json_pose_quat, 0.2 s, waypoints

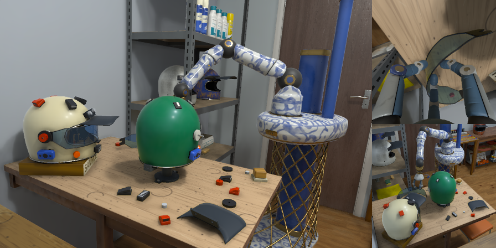R 518 -340 77, 18 -10 -98, 87 -45 21, 30, tips 0 -23 147, 20 11 147, -20 11 147. Base. Camera 1253 650 429, -63 -74 -21, -77 64 5
{"arm": {"position": [0.518, -0.340, 0.077], "rotation": [0.092, 0.848, 0.519, 0.053], "gripper": 0.030, "thumb": [0.000, -0.023, 0.147], "index": [0.020, 0.011, 0.147], "middle": [-0.020, 0.011, 0.147]}, "base": [0.000, 0.000, 0.000]}

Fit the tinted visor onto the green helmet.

{"arm": {"gripper": 0.028, "thumb": [0.000, -0.020, 0.147], "index": [0.018, 0.010, 0.147], "middle": [-0.018, 0.010, 0.147]}, "base": [0.000, 0.000, -0.001]}
